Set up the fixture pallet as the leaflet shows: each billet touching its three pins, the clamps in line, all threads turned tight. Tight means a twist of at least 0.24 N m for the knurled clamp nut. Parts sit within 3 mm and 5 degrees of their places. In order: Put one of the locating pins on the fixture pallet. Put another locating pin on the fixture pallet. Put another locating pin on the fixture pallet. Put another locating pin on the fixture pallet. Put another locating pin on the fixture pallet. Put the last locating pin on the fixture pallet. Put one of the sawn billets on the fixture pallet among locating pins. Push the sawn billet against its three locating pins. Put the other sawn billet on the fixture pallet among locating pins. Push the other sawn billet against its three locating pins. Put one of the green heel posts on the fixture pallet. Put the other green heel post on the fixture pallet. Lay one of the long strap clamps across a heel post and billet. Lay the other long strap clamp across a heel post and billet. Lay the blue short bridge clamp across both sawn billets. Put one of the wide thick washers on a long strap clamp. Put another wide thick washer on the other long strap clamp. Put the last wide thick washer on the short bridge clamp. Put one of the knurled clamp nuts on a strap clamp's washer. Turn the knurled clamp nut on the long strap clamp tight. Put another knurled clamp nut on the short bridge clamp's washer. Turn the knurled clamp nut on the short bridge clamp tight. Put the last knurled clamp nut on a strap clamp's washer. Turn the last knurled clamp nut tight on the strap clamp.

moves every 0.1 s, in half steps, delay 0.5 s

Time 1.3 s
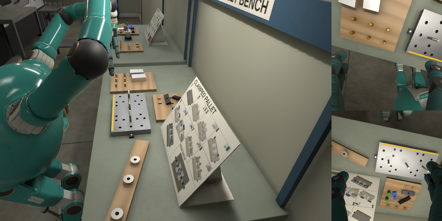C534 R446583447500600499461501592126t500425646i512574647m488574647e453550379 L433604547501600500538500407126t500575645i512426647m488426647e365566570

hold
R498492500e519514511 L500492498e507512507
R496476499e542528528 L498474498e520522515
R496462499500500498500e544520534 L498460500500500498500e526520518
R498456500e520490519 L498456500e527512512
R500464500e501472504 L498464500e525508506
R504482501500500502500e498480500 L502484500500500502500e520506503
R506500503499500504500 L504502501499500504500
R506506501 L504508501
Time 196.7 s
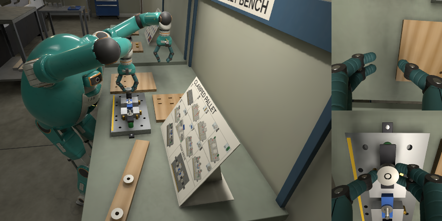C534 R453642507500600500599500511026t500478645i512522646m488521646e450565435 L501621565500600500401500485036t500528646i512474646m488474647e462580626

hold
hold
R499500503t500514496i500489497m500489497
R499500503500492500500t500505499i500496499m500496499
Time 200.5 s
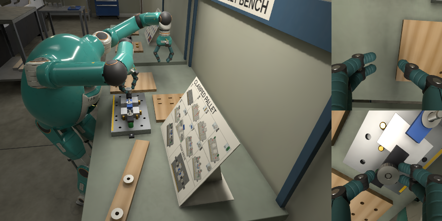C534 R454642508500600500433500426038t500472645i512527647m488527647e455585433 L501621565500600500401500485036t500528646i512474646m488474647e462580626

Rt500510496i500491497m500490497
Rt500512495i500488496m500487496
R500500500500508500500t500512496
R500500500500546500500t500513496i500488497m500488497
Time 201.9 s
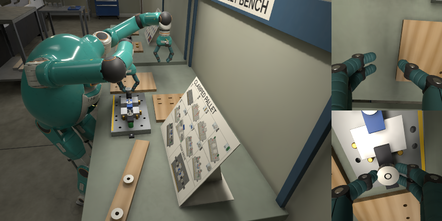C534 R455642507500600500403500525026t500479645i512521646m488522646e454580433 L501621565500600500401500485036t500528646i512474646m488474647e462581626

R496500498498618501500
R496500498498616501500
R494500499500616500500e491470505
R496500500501616502500
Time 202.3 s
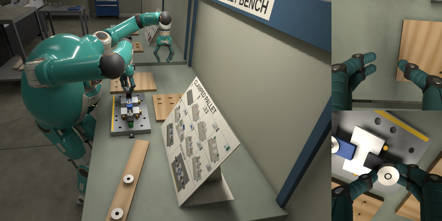C534 R454642507500600500446500584026t500479645i512521646m488522646e453577433 L501621565500600500401500485036t500528646i512474646m488474647e462580626

R496500500501616502500
R497500502501618502500e493474507
R497500502500616500500
R497500502498616501500e491470515
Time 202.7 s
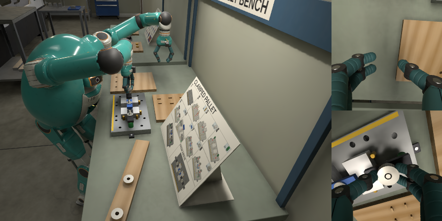C534 R454642507500600500538500592026t500479645i512522646m488522646e452571434 L501621565500600500401500485036t500528646i512474646m488474647e462581626

R498500504501616502500
R499500503501616502500e488470512
R499500503501606502500
R499500503500568500500
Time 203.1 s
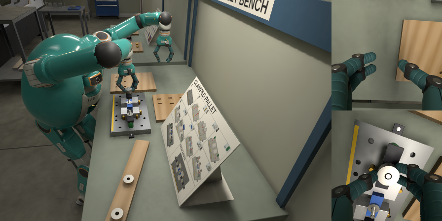C534 R453642507500600501591500541026t500479645i512522646m488522646e451567435 L501621565500600500401500485036t500528646i512474646m488474647e462580626

R498500501500526500500
hold
hold
R498500501500498500500t500509497i500492498m500492498
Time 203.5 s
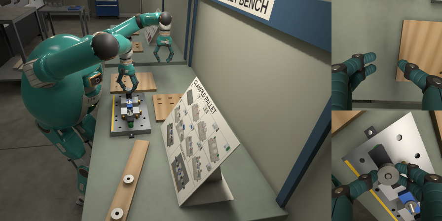C534 R453642508500600500591500458026t500479645i512522646m488522646e448561437 L501621565500600500401500485036t500528646i512474646m488474647e462581626

R498500501500492500500t500500499i500499500m500499500
R498500501500476500500t500499500i500501500m500501500
R498500501500454500500t500497500i500502500m500502500
R497500499500424500500t500497500i500503500m500503500e507518489
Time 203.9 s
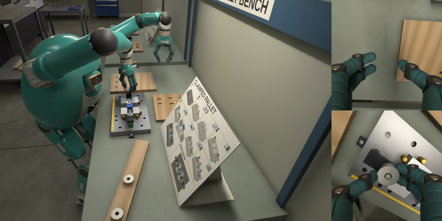C534 R453642508500600500574500433026t500479645i512522646m488522646e448558438 L501621565500600500401500485036t500528646i512474646m488474647e462580626

R499500498500402500500t500497500i500503500m500503500
R501500497500392500500t500498500i500502499
R501500497500390500500e509526488
R501500497500388500500t500499500
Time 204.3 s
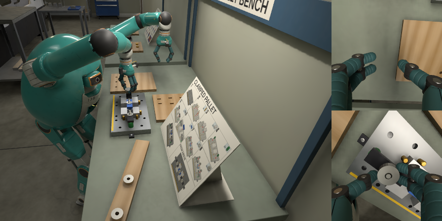C534 R453642508500600500585500447031t500477645i512525647m488525647e448560438 L501621565500600500401500485036t500528646i512474646m488474647e462580626

R501500497499388498500t500498500
R502502496499390498500e506522491
R502500496500388500500
R503500498500388500500t500499501
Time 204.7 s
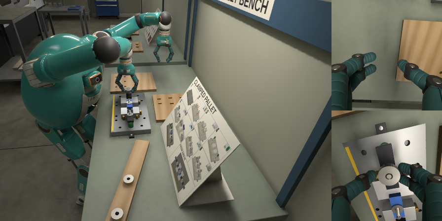C534 R453642507500600500598500520036t500474645i512527646m488528647e450566435 L501621565500600500401500485036t500528646i512474646m488474647e462580626

R504500500500390500500e506522499
R503500501500390500500
R503500501499390498500
R501500502502388499500e504520500
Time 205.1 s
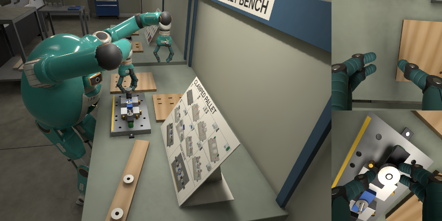C534 R453642507500600500560500580038t500472645i512527646m488528647e451570434 L501621565500600500401500485036t500528646i512474646m488474647e462580626

R501500502500388500500
R503500501500390500500
R503502501499390498500
R502500503501388497500e504514502
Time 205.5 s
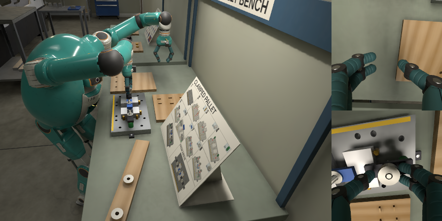C534 R454642507499600500483500598039t500471646i512527646m488528647e453575433 L501621565500600500401500485036t500528646i512474646m488474647e462580626

R500500504502388499500
R499500503500388500500
R499500503500390500500e503512501
R499500503499390498500
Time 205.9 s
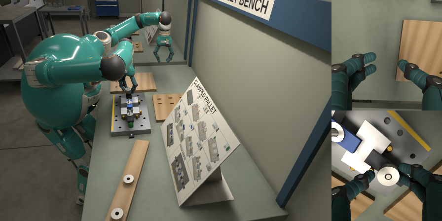C534 R454642507499600500416499554039t500471646i512527646m488528647e454579433 L501621565500600500401500485036t500528646i512474646m488474647e462580626

R499500503499396498500
R498500501500434500500
hold
hold
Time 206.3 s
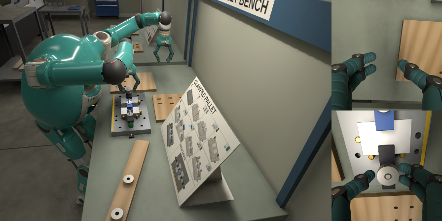C534 R455642507500600500403500475039t500471646i512527646m488528647e455583433 L501621565500600500401500485036t500528646i512474646m488474647e462581626

hold
Rt500506500i500496501m500495500
hold
Rt500506500i500496501m500495500
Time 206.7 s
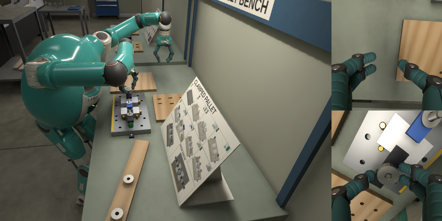C534 R454642508500600500434500425039t500471646i512527646m488528647e455586434 L501621565500600500401500485036t500528646i512474646m488474647e462581626

Ri500494500m500494500
Rt500501500i500494500m500499500
Rt500506498i500496499m500496499
Rt500514495i500491497m500491497
Rt500521492i500486495m500485495
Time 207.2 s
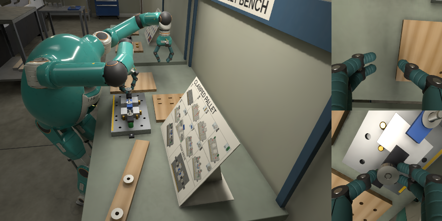C534 R454642508500600500434500425031t500476646i512524647m488524647e455586434 L501621565500600500401500485036t500528646i512474646m488474647e462581626

R500500500500524500500t500521491i500485494m500485494
R502500499500570500500t500521492i500484495m500484495
R501500497500604500500i500484495e496482498
R501500497500616500500
R501500497500616500500
R500500496501616502500e495480496
R500500496501616502500
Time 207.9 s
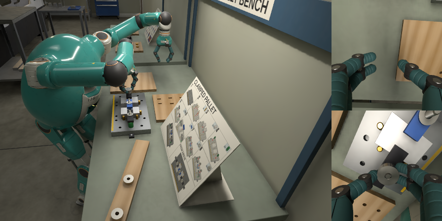C534 R454642508500600500424500435027t500478645i512522647m488522646e455586434 L501621565500600500401500485036t500528646i512474646m488474647e462581626

R500500496500616500500
R498500497498616501500e496480500
R498500497499616503500
R498500497501618502500
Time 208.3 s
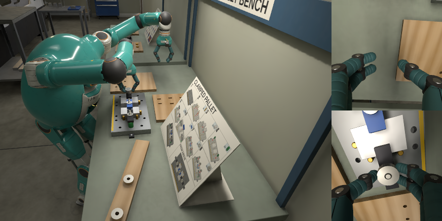C534 R455642507500600500401500513027t500478645i512522647m488522647e455583433 L501621565500600500401500485036t500528646i512474646m488474647e462580626

R496500498500618500500e493472500
R496500498498616501500
R497500499498616501500
R496500500500616500500
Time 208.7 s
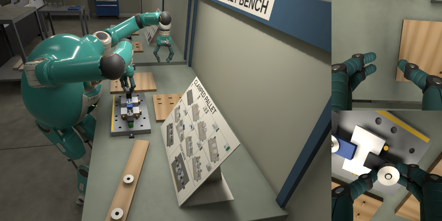C534 R454642507500600500454500589027t500479645i512523647m488523647e453577433 L501621565500600500401500485036t500528646i512474646m488474647e462580626

R496500500500616500500e493472507
R498500501501616502500
R498500501501618502500
R498500501501618502500e490472511
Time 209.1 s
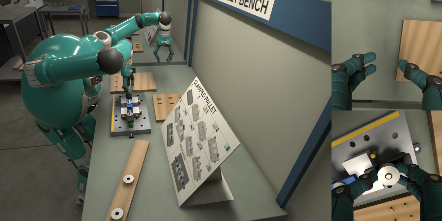C534 R454642507500600500538500593027t500479645i512523647m488523647e452572433 L501621565500600500401500485036t500528646i512474646m488474647e462580626

R499500503501616502500
R499500503500616500500
R499500503500616500500e489468516
R501500502501590502500
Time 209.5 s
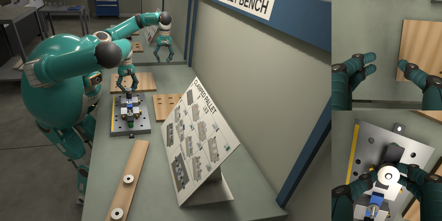C534 R453642507500600500595500532027t500479645i512523647m488523647e451567434 L501621565500600500401500485036t500528646i512474646m488474647e462580626

R501500502501546502500
hold
hold
hold
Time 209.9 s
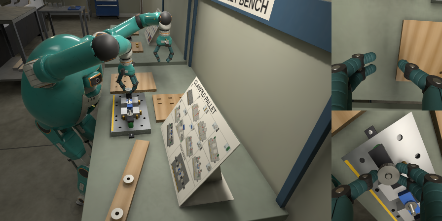C534 R453643508500600500591500459027t500479645i512523647m488523647e449563436 L501621565500600500401500485036t500528646i512474646m488474647e462581626

R500500500500498500500t500510497i500491498m500491498
R500500500500492500500t500499500i500499500m500499500
R499500498500476500500t500499500i500501500m500502500
R497500499500454500500t500498500i500503500m500503500
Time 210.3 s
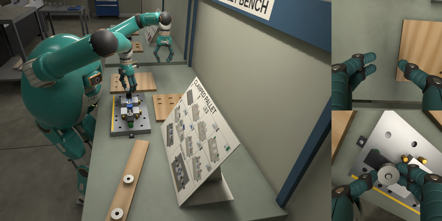C534 R453643508500600500574500433027t500479645i512523647m488523647e448559438 L501621565500600500401500485036t500528646i512474646m488474647e462580626

R499500498500426500500t500497500i500503500m500504500e506518491
R499500498500402500500t500495500i500504500m500505500
R501500497500392500500i500502499m500502500
R501500497500390500500e508524490
R501500497500388500500i500499499
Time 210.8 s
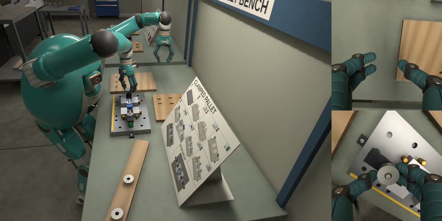C534 R453642508500600500579500439030t500477646i512524648m488524647e448560438 L501621565500600500401500485036t500528646i512474646m488474647e462580626

R501500497499388498500
R502502496499388498500e507526493
R503500498500390500500
R503500498500390500500
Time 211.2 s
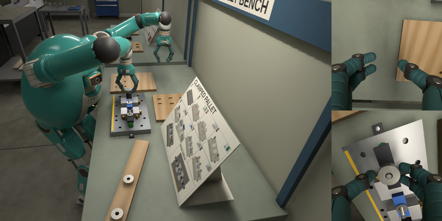C534 R453642507500600500600500500039t500473646i512528647m488528647e450565435 L501621565500600500401500485036t500528646i512474646m488474647e462581626

R502500499500388500500e505520497
R503500501500388500500
R503500501499388498500
R503500501501388497500e504520500
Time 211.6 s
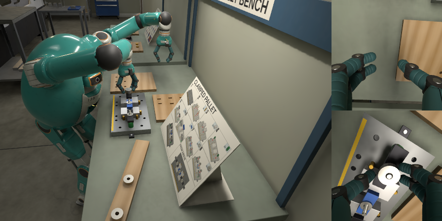C534 R453643507500600500560500580039t500472646i512528647m488528647e452572433 L501621565500600500401500485036t500528646i512474646m488474647e462581626

R501500502500390500500
R501500502500390500500e504516502
R502502503500388500500
R502500503502388499500
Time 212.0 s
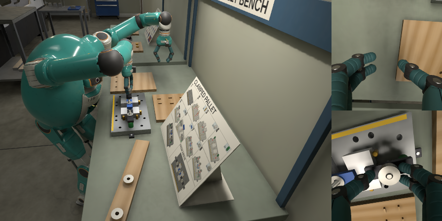C534 R454642506499600500492500600039t500472646i512528647m488528647e453575433 L501621565500600500401500485036t500528646i512474646m488474647e462581626

R499500503502390499500e503514501
R499500503499388498500
R499500503499388498500
R499500503500390500500
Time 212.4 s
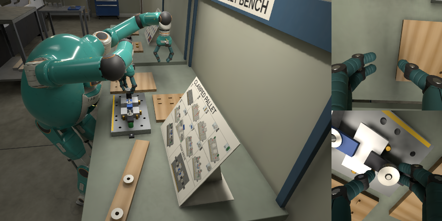C534 R454642507500600500416500554039t500472646i512528647m488528647e454581433 L501621565500600500401500485036t500528646i512474646m488474647e462580626

R499500503502398499500e501510502
R498500501502434499500
R498500501500474500500
hold
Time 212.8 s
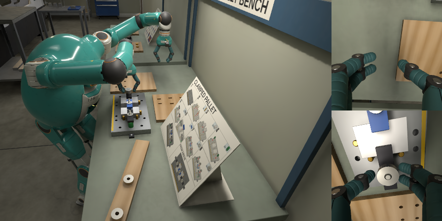C534 R455642507500600500403500474039t500472646i512528647m488528647e455584433 L501621565500600500401500485036t500528646i512474646m488474647e462581626

hold
Rt500505499i500496500m500495499
Rt500506499i500495500m500494499
Ri500495500m500494500
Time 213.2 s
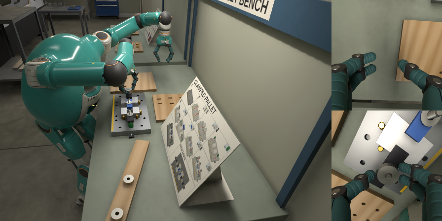C534 R454642508500600501433500426039t500472646i512528647m488528647e455586433 L501621565500600500401500485036t500528646i512474646m488474647e462580626

Rt500504500i500495500m500495500
Rt500499500i500499500m500499500
Rt500506498i500495498m500495498
Rt500514495i500489496m500490496
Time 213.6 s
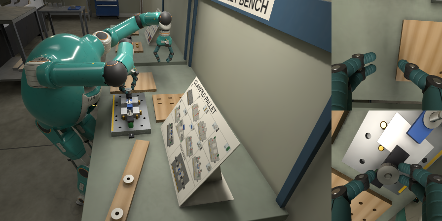C534 R454642508499600500435500424032t500475645i512525647m488525647e455586434 L501621565500600500401500485036t500528646i512474646m488474647e462580626

Rt500519493i500485495m500486495
R500500500500508500500
R502500499500548500500t500518493i500485495m500486495
R502500499500590500500
R501500497500612500500e497484499
R501500497498618501500m500486496
R501500497498618501500
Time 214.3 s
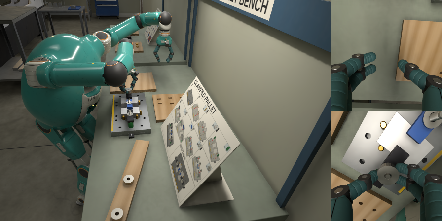C534 R454642508499600500433500426026t500479645i512522646m488521646e455586434 L501621565500600500401500485036t500528646i512474646m488474647e462580626

R501500497500616500500e496482498
R500500496500616500500
R500500496501618502500e493476497
R498500497501616502500
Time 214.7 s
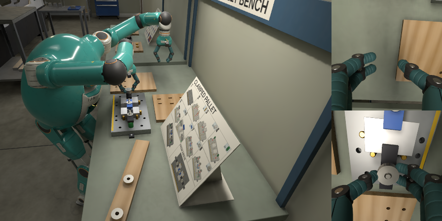C534 R455643508500600500402500480026t500479645i512522646m488521646e455584433 L501621565500600500401500485036t500528646i512474646m488474647e462580626

R498500497500616500500
R499500498498618501500e496478505
R497500499499618503500
R497500499501616502500
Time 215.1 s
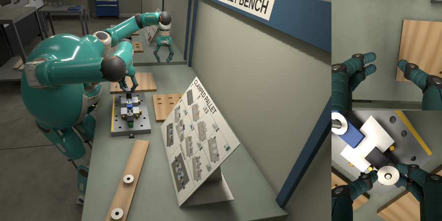C534 R455643507500600500421500562026t500479645i512522646m488521646e454580433 L501621565500600500401500485036t500528646i512474646m488474647e462580626

R497500499500616500500e493474504
R497500499500618500500
R498500501500616500500
R498500501501616502500e493472507
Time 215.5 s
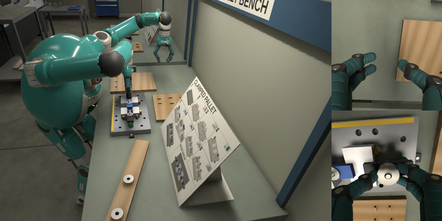C534 R454643507500600500496500600026t500479645i512522646m488521646e453576433 L501621565500600500401500485036t500528646i512474646m488474647e462580626

R499500503501618502500
R499500503500618500500
R499500503500616500500e491472508
R499500503501616502500
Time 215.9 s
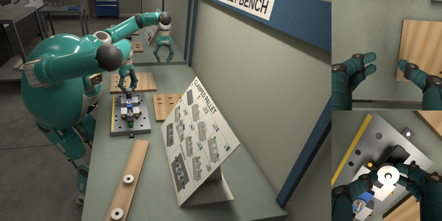C534 R454643507500600500573500568026t500479645i512522646m488521646e452571434 L501621565500600500401500485036t500528646i512474646m488474647e462580626

R501500502501610502500e488470512
R501500502500570500500
hold
hold
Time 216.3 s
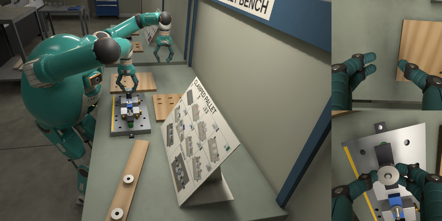C534 R453643507500600500599500489026t500479645i512522646m488521646e450565436 L501621565500600500401500485036t500528646i512474646m488474647e462581626

hold
R500500500500498500500t500509497i500493498m500493498
R500500500500494500500t500501500i500499500m500499500
R500500500500476500500t500499500i500501500m500501500
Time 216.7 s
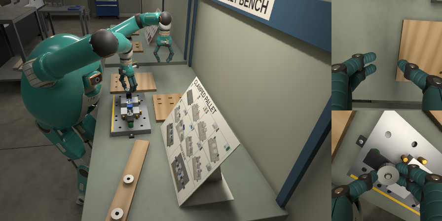C534 R453643508500600500574500433026t500479645i512522646m488521646e448560438 L501621565500600500401500485036t500528646i512474646m488474647e462580626

R500500500500454500500t500498500i500502500m500503500
R500500500500424500500t500497500i500503500m500504500
R499500498500402500500t500497500i500503500
R501500497500392500500i500501500e508524490
R501500497500390500500t500498500i500501500m500501500
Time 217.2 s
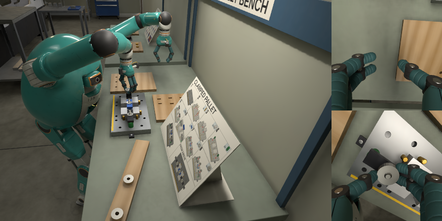C534 R453643508500600500575500434027t500478645i512523646m488522646e448560438 L501621565500600500401500485036t500528646i512474646m488474647e462580626

R501500497500388500500t500498500m500501500
R501500497502388499500e505522490
R501500497502388499500
R502500499499390498500t500499500
